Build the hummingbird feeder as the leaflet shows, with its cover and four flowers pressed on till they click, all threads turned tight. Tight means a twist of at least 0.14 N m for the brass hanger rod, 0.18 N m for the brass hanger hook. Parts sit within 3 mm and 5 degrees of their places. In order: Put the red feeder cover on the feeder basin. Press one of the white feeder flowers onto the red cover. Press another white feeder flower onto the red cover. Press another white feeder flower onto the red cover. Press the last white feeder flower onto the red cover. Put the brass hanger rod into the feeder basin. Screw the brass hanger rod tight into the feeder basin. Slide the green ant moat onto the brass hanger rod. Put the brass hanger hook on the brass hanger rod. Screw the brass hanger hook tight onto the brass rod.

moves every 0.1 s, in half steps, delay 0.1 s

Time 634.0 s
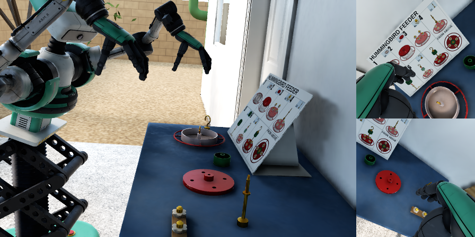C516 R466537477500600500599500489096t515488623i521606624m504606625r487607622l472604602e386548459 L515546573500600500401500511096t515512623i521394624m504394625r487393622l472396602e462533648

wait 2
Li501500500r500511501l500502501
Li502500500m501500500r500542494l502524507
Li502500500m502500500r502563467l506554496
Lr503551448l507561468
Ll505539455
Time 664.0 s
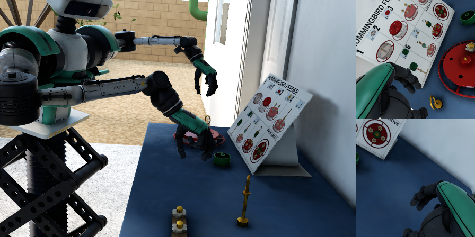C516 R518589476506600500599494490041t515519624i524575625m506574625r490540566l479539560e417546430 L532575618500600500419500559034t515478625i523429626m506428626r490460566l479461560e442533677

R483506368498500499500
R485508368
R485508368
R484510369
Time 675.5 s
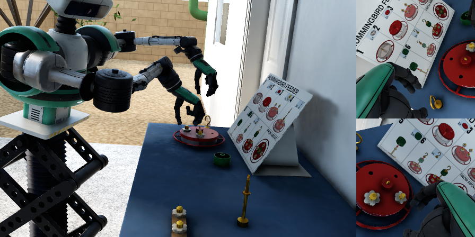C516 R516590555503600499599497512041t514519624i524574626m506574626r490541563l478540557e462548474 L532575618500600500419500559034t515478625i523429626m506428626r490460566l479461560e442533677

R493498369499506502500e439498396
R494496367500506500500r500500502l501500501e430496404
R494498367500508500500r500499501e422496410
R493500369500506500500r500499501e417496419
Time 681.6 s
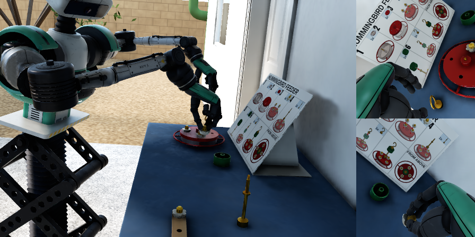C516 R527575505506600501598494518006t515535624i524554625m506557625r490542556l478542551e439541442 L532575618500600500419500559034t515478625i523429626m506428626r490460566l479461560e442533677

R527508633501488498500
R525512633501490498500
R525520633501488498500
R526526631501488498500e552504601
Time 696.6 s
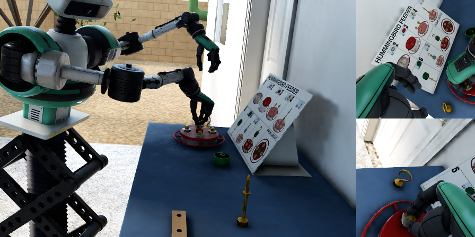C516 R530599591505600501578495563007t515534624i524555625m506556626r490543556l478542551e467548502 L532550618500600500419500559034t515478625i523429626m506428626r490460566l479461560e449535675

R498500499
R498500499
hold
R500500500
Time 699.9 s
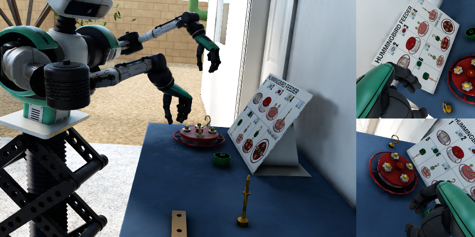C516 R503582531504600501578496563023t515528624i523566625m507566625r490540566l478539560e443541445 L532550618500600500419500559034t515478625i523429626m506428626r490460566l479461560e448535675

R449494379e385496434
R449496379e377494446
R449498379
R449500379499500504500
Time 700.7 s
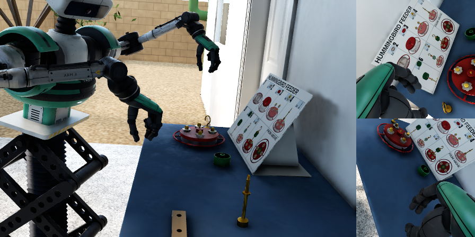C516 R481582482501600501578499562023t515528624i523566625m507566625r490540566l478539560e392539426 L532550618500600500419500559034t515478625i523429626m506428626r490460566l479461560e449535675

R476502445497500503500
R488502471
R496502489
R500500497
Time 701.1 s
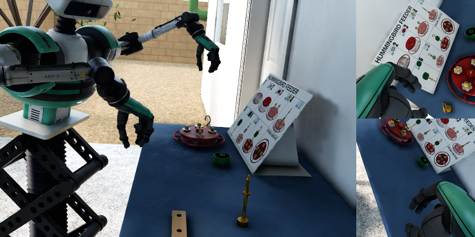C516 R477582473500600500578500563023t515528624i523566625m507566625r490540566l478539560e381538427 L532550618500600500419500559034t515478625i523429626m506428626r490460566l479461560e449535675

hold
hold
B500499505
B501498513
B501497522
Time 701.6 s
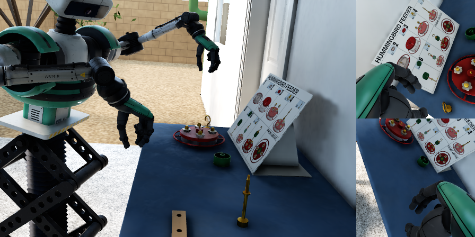C516 R477582472500600499578500563023t515528624i523566625m507566625r490540566l478539560e382538427 L532550618500600500419500559034t515478625i523429626m506428626r490460566l479461560e448535675

B501495531
B501494540
B501493549
B501492556
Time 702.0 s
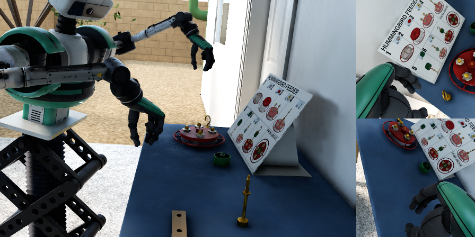C516 R484582478500600499572500570023t515528624i523566625m507566625r490540566l478539560e393538424 L526550628500600500414500551034t515478625i523429626m506428626r490460566l479461560e437535677

B502490563
R500500500 B502489568
B502489574
B502489578
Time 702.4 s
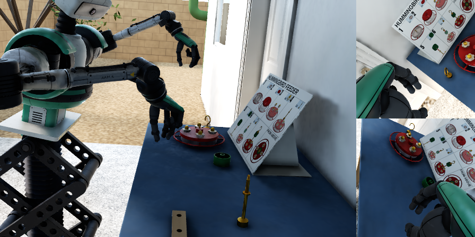C516 R497582492500600499558500582023t515528624i523566625m507566625r490540566l478539560e417538422 L510550647500600500406500534034t515478625i523429626m506428626r490460566l479461560e414535679

B502488580
B503488582
B503488583
B502488582
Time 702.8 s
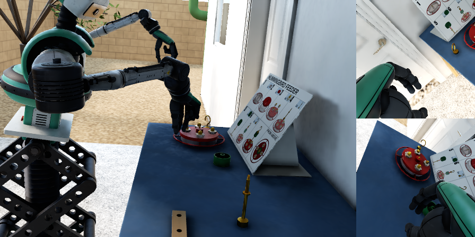C516 R509582513500600499537500593023t515528624i523566625m507566625r490540566l478539560e449538426 L485550667500600500401500511034t515478625i523429626m506428626r490460566l479461560e384535675

B502488580
B503488578
B502489574
B502490569
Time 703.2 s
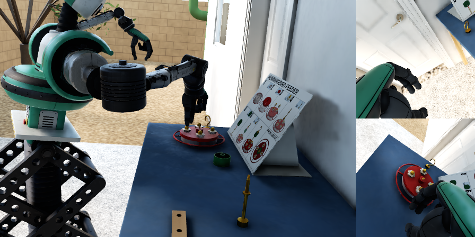C516 R516582536500600499514500599023t515528624i523566625m507566625r490540566l478539560e478538437 L456550680500600500401500487034t515478625i523429626m506428626r490460566l479461560e356535663

B502490563
B502491557
B501493549
B501494541
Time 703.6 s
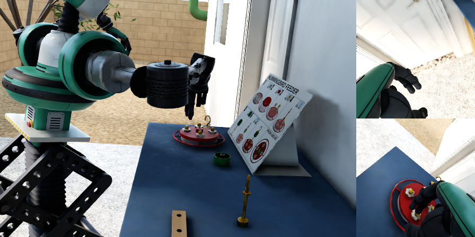C516 R518582555500600499494501600023t515528624i523566625m507566625r490540566l478539560e499538451 L432550685500600500405500468034t515478625i523429626m506428626r490460566l479461560e336535650

B501495532
B500497523
B500498514
hold
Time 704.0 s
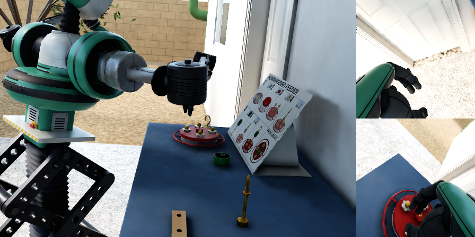C516 R517582565500600500484501599023t515528624i523566625m507566625r490540566l478539560e509538460 L418550686500600500409500459034t515478625i523429626m506428626r490460566l479461560e327535641

hold
hold
hold
R505494473500504500500t500495500i500505500m500505500 L520506483501506498500t500503500i500497500m501497500
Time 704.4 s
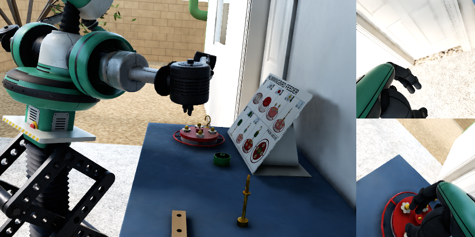C516 R517582566500600500483500599023t515528624i523566625m507566625r490540566l478539560e510538461 L417550686500600500409500458034t515478625i523429626m506428626r490460566l479461560e326535640

R513488442500506500500t500489500i500510500m500511500 L544512464501514496500t500509500i500491500m501492500
R520484416500510500500t500487500i500512500m500513500 L564518445504522493500t500514500i500486500m500487500
R524482399500512500500 L579524434504528490500t500517500i500484500m500484500
R526480385500514500500 L589530426502532489500t500518500i500483500m500483500
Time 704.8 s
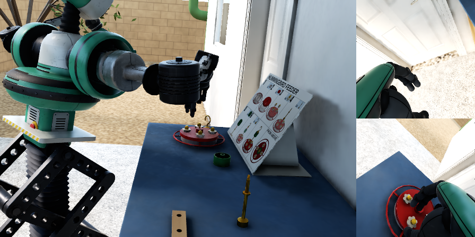C516 R519580556501600500488500599042t515519624i523575625m507576625r490540566l478539560e501536452 L425553679503600501406503467050t515485625i523420626m506421626r490460566l479461560e328536642

R528482376500514500500e394496439 L593534424502536489500t500515499i500486499m500485499
R531486373500514500500e395506450 L595538424502540489500
R531488373500514503500e403508463 L597540423501544487500i500496500
R532490372499514502500e412506473 L595544424499548486500t500501500m500499500
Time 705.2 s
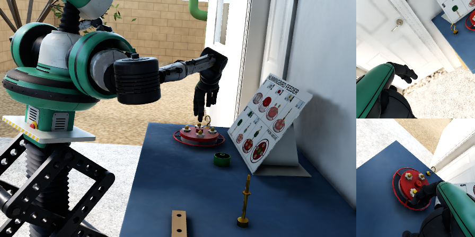C516 R524577533501600501497499600050t515514624i523579625m507580625r490540566l478539560e479535439 L443559665510599502401510489085t515503625i523403625m506403625r490460566l479461560e337542648

R531492370499514502500e425508482 L594546426498550485500
R531494370500516500500 L594548426496552483500
R531494370500516500500 L594550426495552485500e592550516
R531496370499514502500 L594550428493550486500e601552509
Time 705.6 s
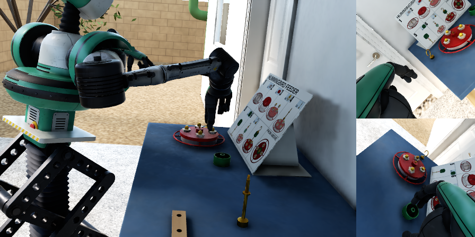C516 R531575502501600502510498600051t515514624i523579625m507580625r490540566l478539560e461537434 L466569646521598494407522529090t515505624i524400626m506401625r490460566l479461560e354552654

R532496372499514502500 L597548428492550485500e608552498
R534496370499516502500 L599546427492548485500
R532496369499516502500 L597542425492544488500
R531496370498514499500 L597538425491538489500
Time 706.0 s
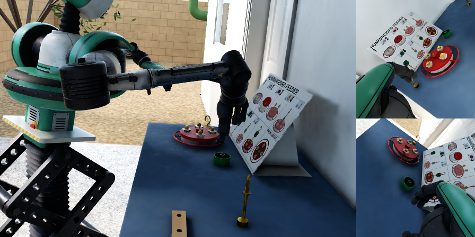C516 R537574474501600503521497598051t515514624i523579625m507580625r490540566l478539560e455538434 L487580629526594479426533559090t515505624i524400626m506401625r490460566l479461560e378563654

R531498373498514499500 L598534424488534489500
R529502385499514502500 L598532424489530491500
R526506400499512502500 L597528425489524491500e612504441
R520516425497508500500 L589526432491518492500e601492439
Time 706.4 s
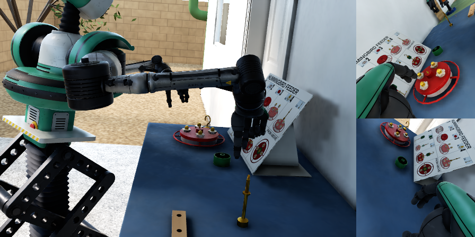C516 R542574448501600503531497595051t515514624i523579625m507580625r490540566l478539560e458538434 L508587612524590464447543573090t515505624i524400626m506401625r490460566l479461560e404569644

R512522450497506500500 L577524442492514493500
R507514474 L558526458497508495500
L536526473498504496500
L518516489
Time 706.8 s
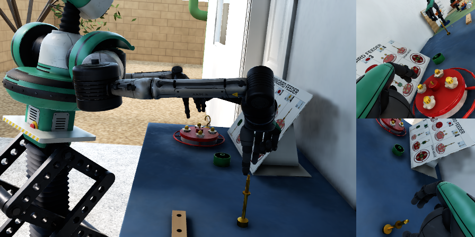C516 R545577436501600503536497593051t515514624i523579625m507580625r490540566l478539560e462538434 L524593599523587456458550576090t515505624i524400626m506401625r490460566l479461560e423567630

R499498502 L506506500498500499500
L500500503
hold
hold
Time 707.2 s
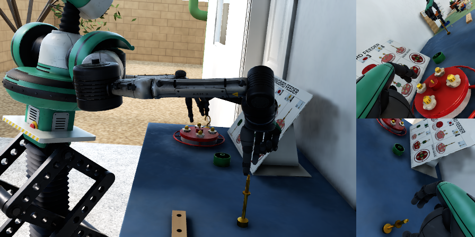C516 R545577436501600502536498593051t515514624i523579625m507580625r490540566l478539560e462538434 L527595597524586455460551576090t515505624i524400626m506401625r490460566l479461560e426567627

hold
L499500502
hold
L499500502
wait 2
R501510498t500503500i500497500m500497500 L495512503t500497500i500502500m500503500
R500524497t500505500i500495500m500495500 L489524506t500494500i500504500m500505500
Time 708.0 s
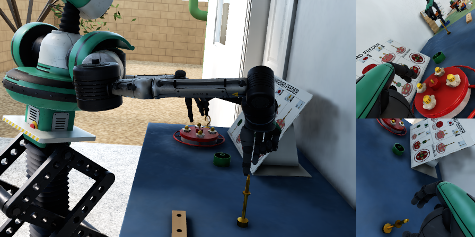C516 R545577436501600502536498593051t515514624i523579625m507580625r490540566l478539560e462538434 L527595597524586455459551576090t515505624i524400626m506401625r490460566l479461560e426567628

R500540497 L492532506m500505500
R500550497t500504500i500495500m500495500 L495532503t500495500i500503499m500505500
R501554498t500503500i500495500m500495500 L497530500t500495500i500503500m500505500
R500552500t500503500m500495500 L500524500t500495500i500504500m500505500
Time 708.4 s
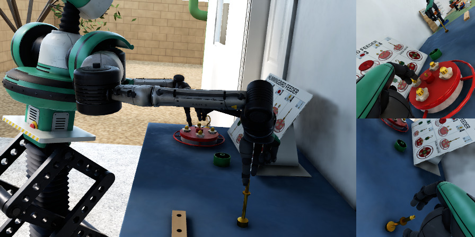C516 R545584435501600502536498593042t515518624i523575625m507575625r490540566l478539560e462540434 L525601598524586455459551576080t515500624i523405626m506406625r490460566l479461560e425570627

R500544500t500503500i500496500m500495500 L500514500t500495500i500505500m500505500
R498534499501500498500t500503500i500496500m500495500 L499508502t500495500m500505500
R500522500t500503500i500496500m500495500 Lt500495500i500504500m500505500
R499512502t500503500i500496500m500495500 Lt499500500i500505500m501500500
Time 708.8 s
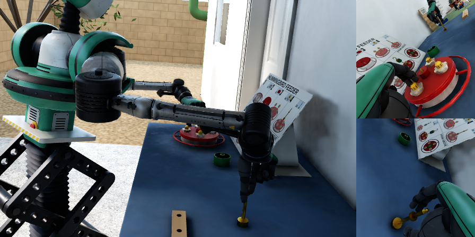C516 R545595435501600503536497593031t515522624i523569625m507568625r490540566l478539560e462544435 L525605598524586455459551576068t515494624i523410625m506411625r490460566l479461560e425571626

R499504502t500503500i500496500m500495500 Lt500501500m500499500
Rt500503500i500495500m500495500 Lt500496500i500501500m500502500
Rt500503500i500495500m500495500 Lt501491500i500502500m500505500r500500498l500499498
Rt500503500i500495500m500495500 Lt501487499i500504500m500507499r500500497l501500497
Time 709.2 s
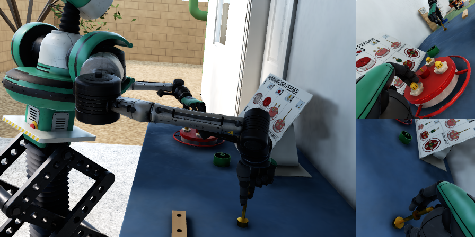C516 R545597435501600503536497593023t515525624i523564625m507563625r490540566l478539560e462544435 L525605598524586455459551576067t515494624i524412625m506411625r490460566l479461560e425571626

Rt500504500i500495500m500495500 L500500500i500505500r500500497l501500497
R500500500i500495500m500495500 Lt501488499i499507500m500508499r500500497l501500497
Rt500504500i500495500m500495500 L500504500m500508499r500500497
Rt499504500i500495500m500495500 L500506500r500500497l500500498
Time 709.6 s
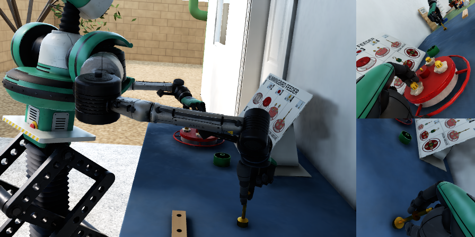C516 R545597435501600503536497593014t516529624i523558625m507557625r490540566l478539560e462544435 L525605599524586455459551576063t515490624i524412625m506412625r490460563l479461557e425571626

Rt499504501i500495500m500496500 L500510500r500500497l500500498
Rt500504501i500496500 L500514500t500489500r500500497l500500498
Rt500501499i500499499 Lr500499497l500499498
Rt501506498i499497499m499497498r500500499l501500499 L500510497i499507500m501508500l500499498
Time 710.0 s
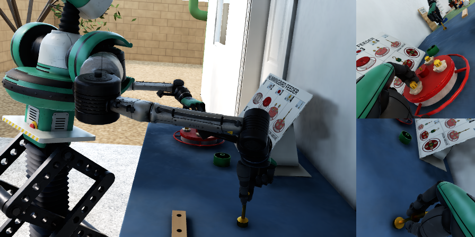C516 R545597435501600503536497593005t515532625i524552626m507552626r490540566l478539560e462544435 L525606599524586455459551576062t515490624i524412625m505412625r491460559l479461554e425571626

Rt501510496i499496498m499495497r500500497l501500497
Rm499495497 Lr499499499l500499499
Rt500507498i499496498m500495498r500500497 Ll500499499
Rr500500497l500500498 Lr499499499
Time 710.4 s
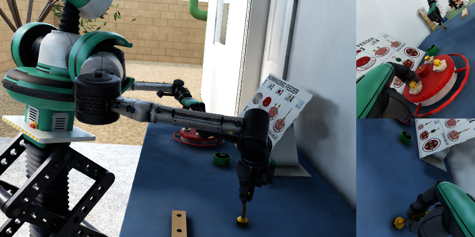C516 R545597435501600503536497593000t516536623i524551625m506551625r490540564l479539557e462545435 L525606599524586455459551576062t515490624i524413625m506412625r490459557l479459552e425571626

Rl500500498 Lr500498499l500499499
R502492501r500500497l501501498
R500476503r500500497l501501498 Li498507500
R497462516500496500500
